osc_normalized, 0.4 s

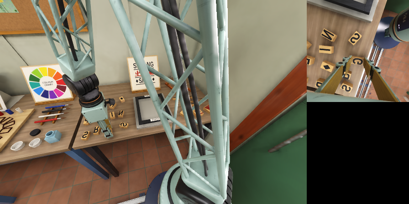R 474 236 41, 0 0 -100, -99 14 0, 49. Base. Head -29 43. Camera 52 169 584, 64 -36 -68, -49 -87 0

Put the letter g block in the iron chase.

[0.030, -0.061, 0.291, 0.001, -0.003, -0.021, 0.56, 0.000, 0.000, 0.000, 0.000, 0.000]
